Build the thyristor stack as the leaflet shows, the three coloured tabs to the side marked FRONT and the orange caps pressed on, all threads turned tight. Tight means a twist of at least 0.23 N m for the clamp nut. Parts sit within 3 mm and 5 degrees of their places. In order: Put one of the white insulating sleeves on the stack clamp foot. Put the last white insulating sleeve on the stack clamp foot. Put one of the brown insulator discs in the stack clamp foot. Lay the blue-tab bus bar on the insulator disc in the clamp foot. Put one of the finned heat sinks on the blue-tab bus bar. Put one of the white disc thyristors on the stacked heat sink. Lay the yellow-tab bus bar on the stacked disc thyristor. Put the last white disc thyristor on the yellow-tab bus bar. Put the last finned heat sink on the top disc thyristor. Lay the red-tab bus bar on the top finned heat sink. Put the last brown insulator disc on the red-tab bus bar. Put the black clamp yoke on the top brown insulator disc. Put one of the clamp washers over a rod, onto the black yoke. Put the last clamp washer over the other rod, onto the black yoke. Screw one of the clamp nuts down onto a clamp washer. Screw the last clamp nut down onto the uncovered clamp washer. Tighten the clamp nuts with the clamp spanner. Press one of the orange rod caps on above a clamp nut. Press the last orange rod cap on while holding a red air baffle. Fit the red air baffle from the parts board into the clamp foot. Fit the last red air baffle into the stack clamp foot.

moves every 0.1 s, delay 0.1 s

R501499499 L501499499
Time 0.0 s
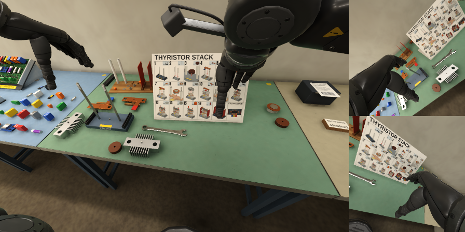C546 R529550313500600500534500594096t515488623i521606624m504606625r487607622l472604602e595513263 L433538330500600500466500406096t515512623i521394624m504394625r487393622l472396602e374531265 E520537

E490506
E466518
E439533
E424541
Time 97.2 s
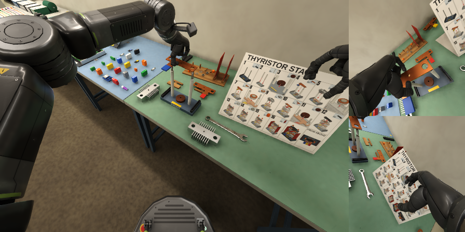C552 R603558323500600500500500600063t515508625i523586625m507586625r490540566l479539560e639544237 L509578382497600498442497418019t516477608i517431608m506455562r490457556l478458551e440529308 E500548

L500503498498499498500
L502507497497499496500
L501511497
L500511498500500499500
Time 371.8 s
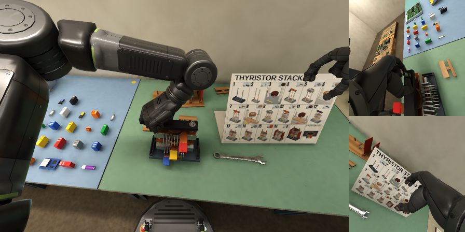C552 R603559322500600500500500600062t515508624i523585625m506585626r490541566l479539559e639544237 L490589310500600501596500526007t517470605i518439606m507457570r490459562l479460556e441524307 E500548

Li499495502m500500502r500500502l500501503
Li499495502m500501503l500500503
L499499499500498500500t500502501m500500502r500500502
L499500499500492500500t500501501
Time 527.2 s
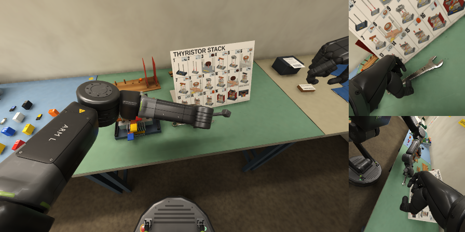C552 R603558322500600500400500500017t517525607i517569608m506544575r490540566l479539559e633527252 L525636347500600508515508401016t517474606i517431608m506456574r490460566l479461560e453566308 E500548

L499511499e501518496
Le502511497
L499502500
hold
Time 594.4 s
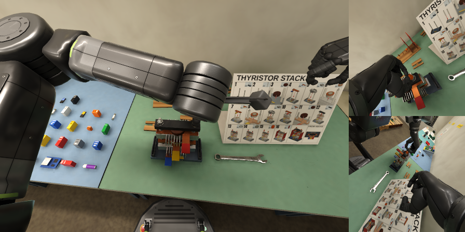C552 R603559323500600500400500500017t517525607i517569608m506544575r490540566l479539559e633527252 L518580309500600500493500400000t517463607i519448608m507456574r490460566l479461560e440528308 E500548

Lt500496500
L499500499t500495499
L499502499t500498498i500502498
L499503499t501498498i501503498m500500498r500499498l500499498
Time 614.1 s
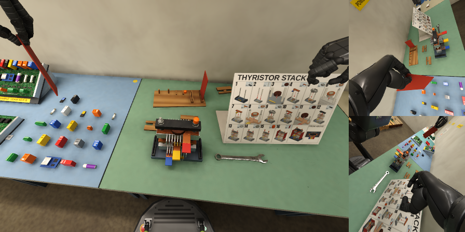C552 R603558322500600500400500500017t517525607i517569608m506544575r490540566l479539559e634527252 L414530328500600503410502455000t516460624i520447626m505449624r487453622l473451609e375531264 E500548

L470483485497496500500
L479488490498497500500
L487492494
L494496497t498477489m500505497
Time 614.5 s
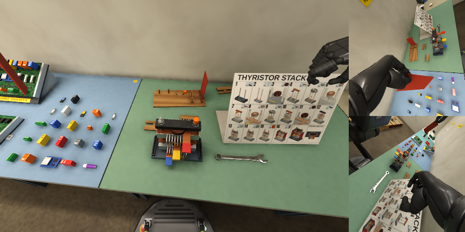C552 R603558322500600500400500500017t517525607i517569608m506544575r490540566l479539559e634527252 L402524323501600500413501450000t516460624i520447626m505449624r487453622l473451609e374529260 E500548

L498498499
hold
hold
hold
hold
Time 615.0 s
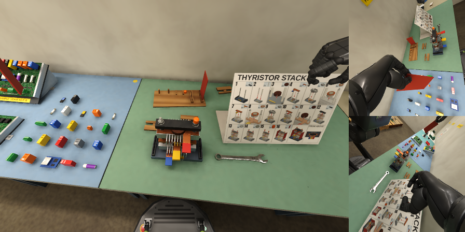C552 R603558322500600500400500500017t517525607i517569608m506544575r490540566l479539559e634527252 L401523323500600500413500450000t515460623i520448626m505449624r487453622l473451609e374529260 E500548

hold
hold
hold
L501499499
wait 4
R498499501501500501500
R494498504502500502500
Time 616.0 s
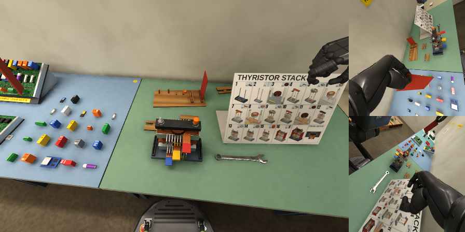C552 R603558322500600500400500500017t517525607i517569608m506544575r490540566l479539559e634527252 L402523322500600500413500450000t515460623i520448626m505449624r487453622l473451609e374529260 E500548

R487496508504500504500
R479494513506500506500
R471491519508500509500
R463488523509500512500e495494509
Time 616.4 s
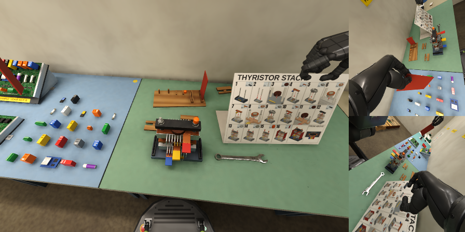C552 R597557327494600506400494500017t517525607i517569608m506544575r490540566l479539559e634527253 L402523322500600500413500450000t515460623i520448626m505449624r487453622l473451609e374529260 E500548

R457485526511501515500e494492510
R451482529512502517500e493493512
R448479531512504519500e493496514
R444475534512506521500e492496515
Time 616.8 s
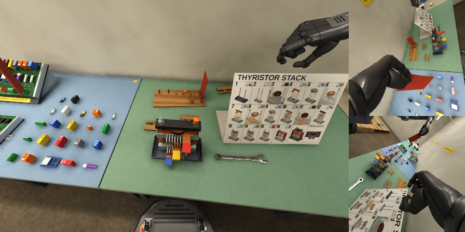C552 R578550339473594521404472500017t517525607i517569608m506544575r490540566l479539559e631524259 L402523322500600500413500450000t515460623i520448626m505449624r487453622l473451609e374529260 E500548

R442472535511508522500e491496516
R443472536509511523500e490496517
R445472536507513524500e489496518
R449474537505516524500e488497519 L501499499
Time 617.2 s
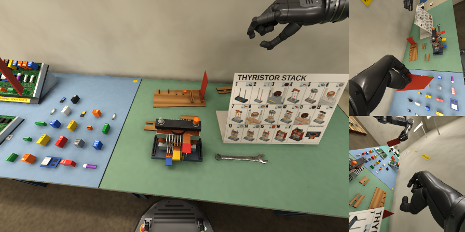C552 R558541352454581535414449505017t517525607i517569608m506544575r490540566l479539559e628523264 L402523322500600500413500450000t515460623i520448626m505449624r487453622l473451609e374529260 E500548

R455479537502518522500e487498520
R460485537499520521500e486499521
R466493536495521519500e486502521
R471502535492523516500e485502521
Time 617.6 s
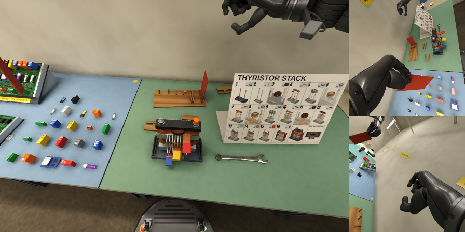C552 R540533367443566548435427522017t517525607i517569608m506544575r490540566l479539559e623521272 L402524323500600500413500450000t515460623i520448626m505449624r487453622l473451609e374529260 E500548

R476511532489524513500e485504521
R480520527486523510500
R484529521484522507500 Lt498477490
R487536515482521503500e485506518
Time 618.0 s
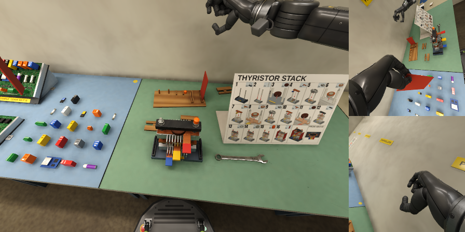C552 R530540380449567554460426554017t517525607i517569608m506544575r490540566l479539559e615522282 L402524323500600500413500450000t515460624i520448626m505449624r487453622l473451609e374529260 E500548

R489540508482520500500e485506517
R491544502481517498500e486507516 L501498499
R493542497482515497500e487503513
R495540493483513496500e488504512
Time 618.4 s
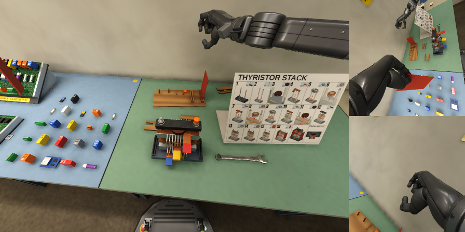C552 R527554382460578548473440575017t517525607i517569608m506544575r490540566l479539559e611524286 L402523322500600500413500450000t515461624i520448626m505449624r487453622l473451609e374529260 E500548

R497536490484511495500e490505510
R498531489486508495500
R498525489489506495500
R499518491492504496500
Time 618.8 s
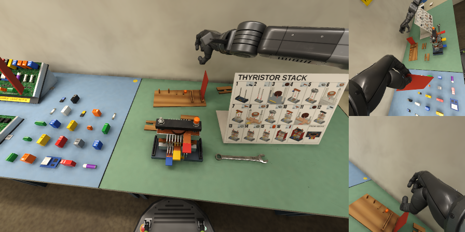C552 R526569377472589534482460590017t517525607i517569608m506544575r490540566l479539559e606525291 L402523322500600500413500450000t515461624i520448626m505449624r487453622l473451609e374529260 E500548

R500510493495503498500
R501504496497501499500e499503502
Re500503501
hold
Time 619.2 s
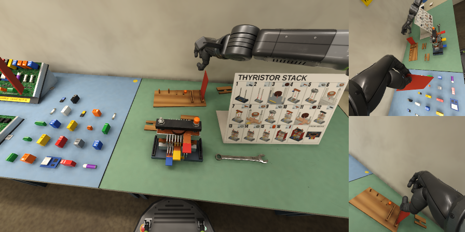C552 R526573376474592530483465592017t517525607i517569608m506544575r490540566l479539559e606525291 L402523322500600500413500450000t515461624i520448626m505449624r487453622l473451609e374529260 E500548

hold
hold
hold
R499507507498502498500t500501500i500499500
R496516516495504496500
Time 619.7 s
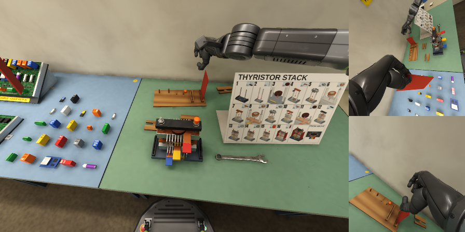C552 R526572376474592530483465592017t517525607i517569608m506544575r490540566l479539559e606525291 L402523322500600500413500450000t515461624i520448626m505449624r487453622l473451609e374529260 E500548

R493529528490506494500
R491537535488508492500
R490545537487508491500e444515530
R491549535488508491500e441522528
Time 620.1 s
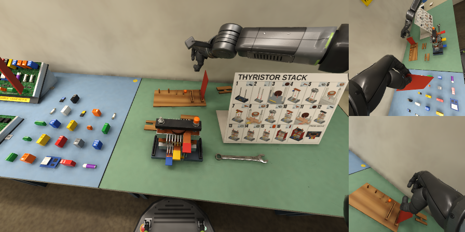C552 R523584387485597520489479597016t517525607i517569608m506544575r490540566l479539559e588529302 L402523322500600500413500450000t515461624i520448626m505449624r487453622l473451609e374529260 E500548

R493552529489507492500
R495557523490507493500
R497557516493506495500
R498555510495504496500
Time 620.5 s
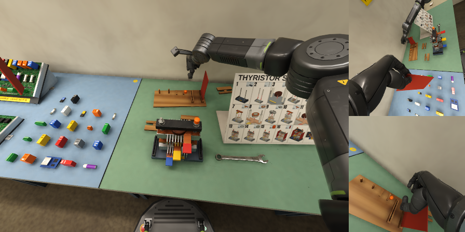C552 R521606397496600505496495600016t517525607i517569608m506544575r490540566l479539559e570542309 L402523322500600500413500450000t515461624i520448626m505449624r487453622l473451609e374529259 E500548

R500547505497503497500
R500537501498502498500e477525502
R501524500499501498500
R501516499
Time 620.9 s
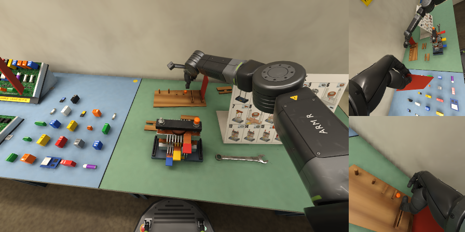C552 R520622399499600501499499600016t517525607i517569608m506544575r490540566l479539559e563552310 L402523322500600500413500450000t515461624i520448626m505449624r487453622l473451609e374529259 E500548

R501507499
hold
R501499499
hold
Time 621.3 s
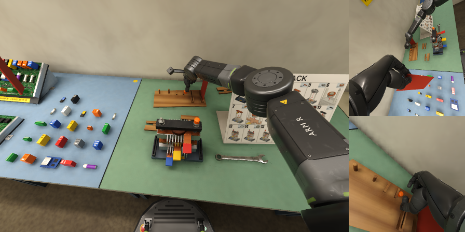C552 R520626399500600500500500600016t517525607i517569608m506544575r490540566l479539559e560554310 L402523322500600500413500450000t515461624i520448626m505449624r487453622l473451609e374529259 E500548

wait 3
R501508499
R501517498500501501500
R500523498
R500520499
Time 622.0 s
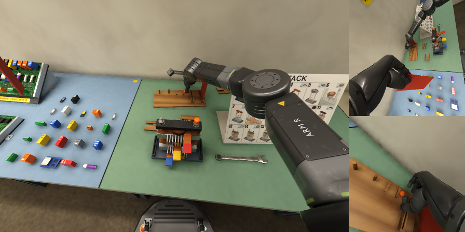C552 R520629399500600500500500600016t517525607i517569608m506544575r490540566l479539559e559557309 L402523322500600500413500450000t515461624i520448626m505449624r487453622l473451609e374529260 E500548

R501516499
R502511499
R501506498
hold
